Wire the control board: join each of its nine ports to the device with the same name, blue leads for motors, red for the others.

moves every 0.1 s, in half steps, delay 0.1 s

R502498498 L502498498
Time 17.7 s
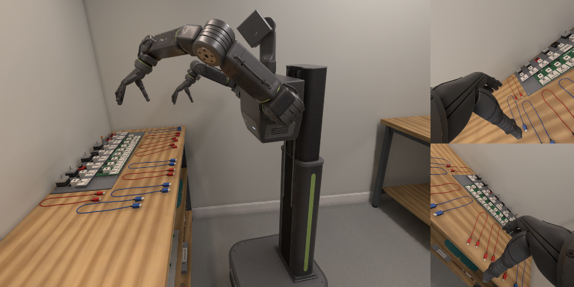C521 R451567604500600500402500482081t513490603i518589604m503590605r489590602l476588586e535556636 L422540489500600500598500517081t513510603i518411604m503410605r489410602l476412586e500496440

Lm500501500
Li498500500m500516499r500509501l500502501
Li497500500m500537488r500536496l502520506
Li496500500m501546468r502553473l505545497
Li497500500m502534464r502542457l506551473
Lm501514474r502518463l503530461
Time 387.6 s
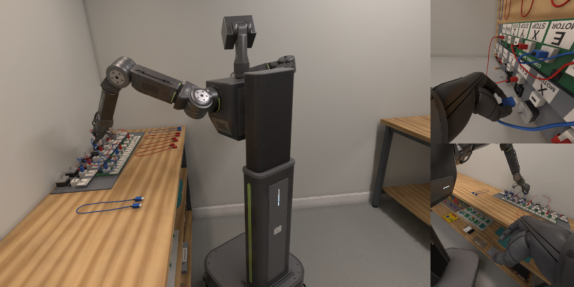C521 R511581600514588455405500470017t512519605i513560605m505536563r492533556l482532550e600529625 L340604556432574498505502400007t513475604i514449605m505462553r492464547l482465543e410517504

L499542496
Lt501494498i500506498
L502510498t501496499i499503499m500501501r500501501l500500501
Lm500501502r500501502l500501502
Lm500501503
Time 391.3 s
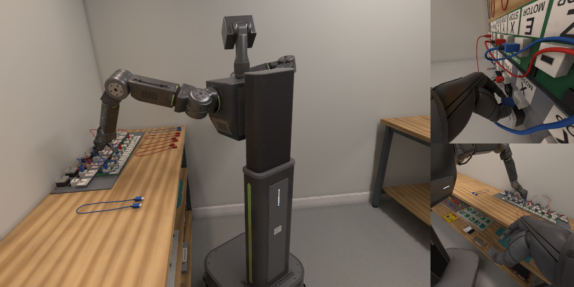C521 R511581599514588455405500470017t512519605i513560605m505536563r492533556l482532550e600529625 L339616556426567499503502400007t512475604i513448605m505463556r492465550l482466546e407527505

L502500500500484502500t502495499i500506499e503498517
L500500498500500502500t503494499i501507499m500500499r500500499l500500499
L501500494500510502500t502493499i501508498r500500498
L501500494500508500500t502492498i501509497m500500498l500500498
Lt502491497i501510496r499499498
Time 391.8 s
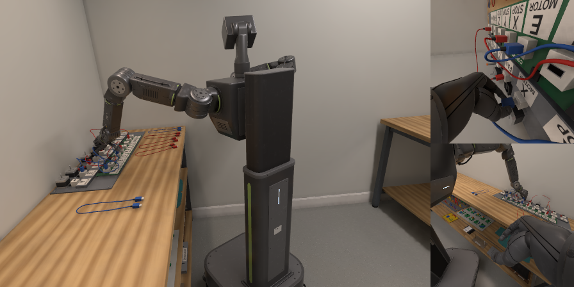C521 R512581600514588455405500470017t512519605i513560605m505536563r492533556l482532550e600529625 L339616556426566493511502401006t512475604i513448606m505463556r492465550l482466545e407526508

Li502510497m500499498l500499499
L500500500l500499499
Lr500500499
hold
L500500498500506500500
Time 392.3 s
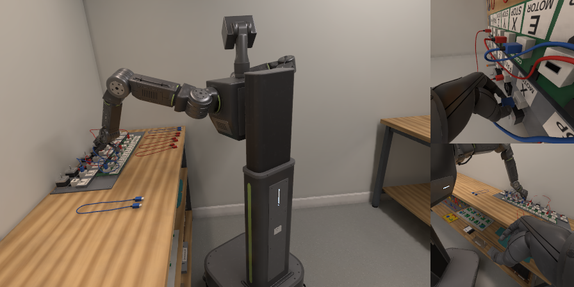C521 R512581600514588455405500470017t512519605i513560605m505536563r492533556l482532550e600529625 L339616556426567494510502400006t513475604i513449606m505462553r491464548l482465543e407526507

L502502498502518500500
L503500496504522501500
L501500496504508501500
L500500498502488500500
L500500502500474500500
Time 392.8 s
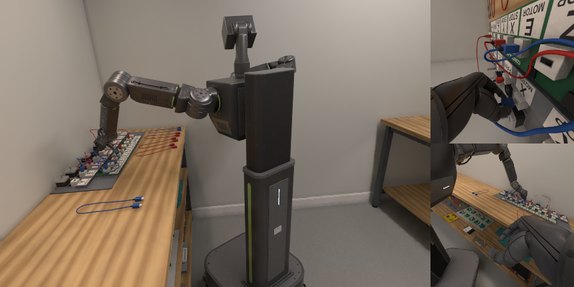C521 R512581600514588455405500470017t512519605i513560605m505536563r492533556l482532550e600529625 L339616556425566501501503400006t513475603i514449606m505462553r491464547l482465543e406529501

L501502504500474500500
L500502500500490500500
L501502496500504500500
Lt504491498m500500499
hold
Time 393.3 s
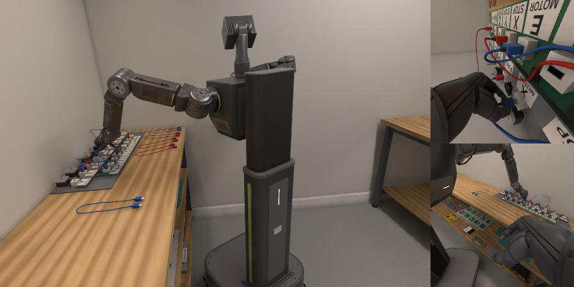C521 R512581600514588455405500470017t512519605i513560605m505536563r492533556l482532550e600529625 L339616556426567494512504401006t512475603i514449606m505462553r491464547l482465543e407526508

L500502498
L500502498500502500500
hold
L500502498
hold
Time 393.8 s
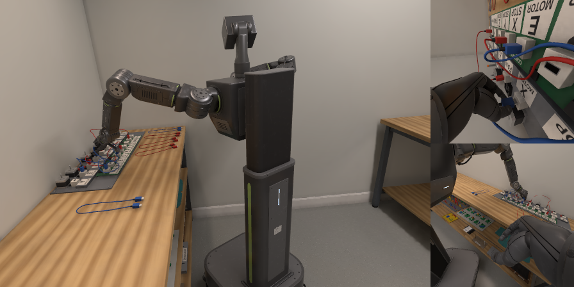C521 R512581600514588455405500470017t512519605i513560605m505536563r492533556l482532550e600529625 L339616556425566496509504400007t513475604i514449606m505462552r491464547l482465543e407527506

hold
L500500498500502500500
L500498498500504500500
hold
L500496498
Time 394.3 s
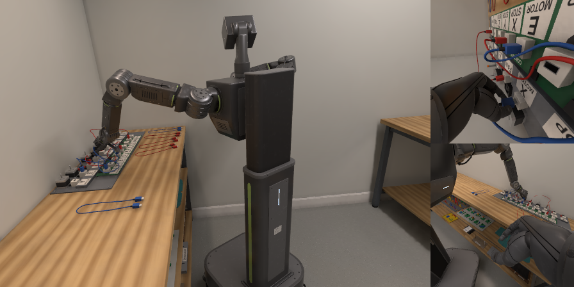C521 R512581600514588455405500470017t512519605i513560605m505536563r492533556l482532550e600529625 L339616556425566496508504400007t513475604i514449606m505462552r491464547l482465543e407527505

L500494498
hold
Lt502494499i500506498
L502496498t501497500i500503499m500500501r500500501
Lm500500503r500501502l500501501
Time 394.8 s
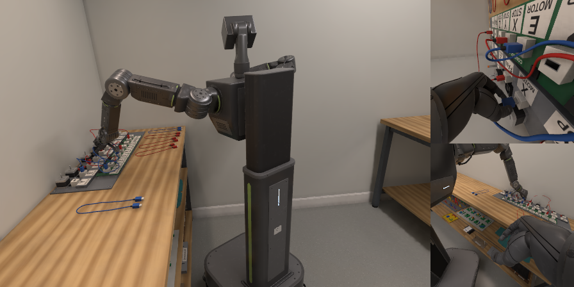C521 R511581600514588455405500470017t512519605i513560605m505536563r492533556l482532550e600529625 L339615556425567497507504400007t515476604i513449605m505462552r491464547l482465543e407527504

Lt500496499m500501503l500501502
Lm500501503r500501502
hold
hold
L500498500498502498500
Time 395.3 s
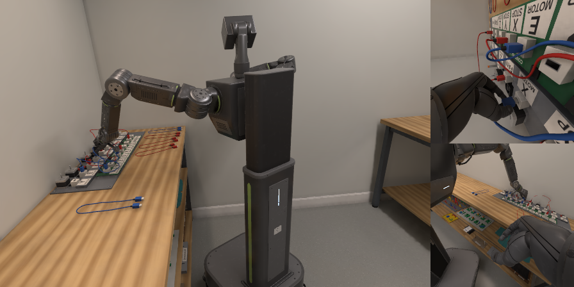C521 R511581600514588455405500470017t512519605i513560605m505536563r492533556l482532550e600529625 L339615556425567497507504400007t515475604i513448606m505463556r492465550l482466545e407527504

L500500500498504498500
L500500500498510498500
L500502498498512498500
L502502498500506498500
L502502498500494500500
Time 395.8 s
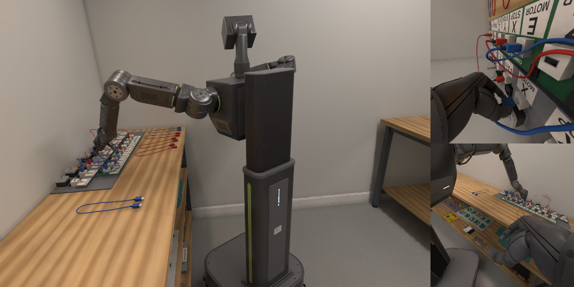C521 R512581600514588455405500470017t512519605i513560605m505536563r492533556l482532550e600529625 L339615556426568500502502400007t514475604i513448606m505463556r492465550l482466545e406528502

L502500500500486500500
L502500502500482500500t500496499i501506498l501500501
L502500500500490500500t500494499i501507498l501500500
L500500498500500500500t500493498i501507498m500499499r500499499
L501500496500506500500t501492498i501508498m500499498r500499498l500499498
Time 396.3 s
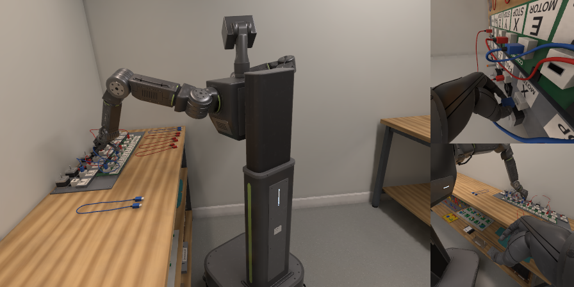C521 R512581600514588455405500470017t512519605i513560605m505536563r492533556l482532550e600529625 L339616556427568495510503400007t513475604i513449605m505463556r492465550l482466545e407526506

Lt501491497i501509497
L500500498i501510497m500500498r500499498
Li502510497l500500499
Lt501493498i502508497
Lt501492498i502509497
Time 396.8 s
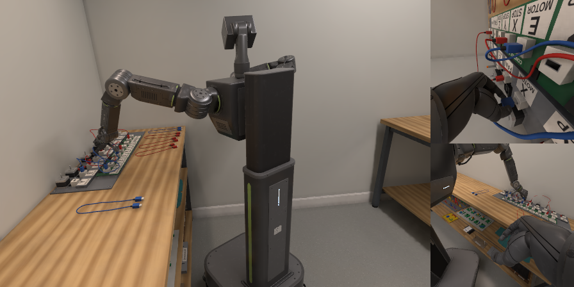C521 R512581600514588455405500470017t512519605i513560605m505536563r492533556l482532550e600529625 L339616556427568497507503400006t513475604i513449605m505463553r492464547l482465543e407527505

L502500498498506502500t501491498i501510497
L503500496496518501500e493520456
Lm500499499
L501498496498502502500
L500498498500484502500
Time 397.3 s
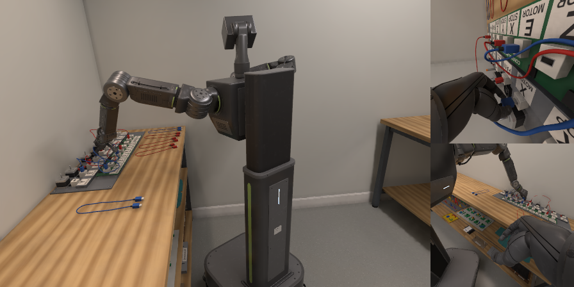C521 R512581599514588455405500470017t512519605i513560605m505536563r492533556l482532550e600529625 L339616556426567500500501400007t513475604i513449605m505462552r492464547l482465543e406529500

L500500502500470502500
Lt500493498i501509497
L500500498498492500500t501491498i502510497
L501500496498506500500
L501500496500510500500t501493498i501508497
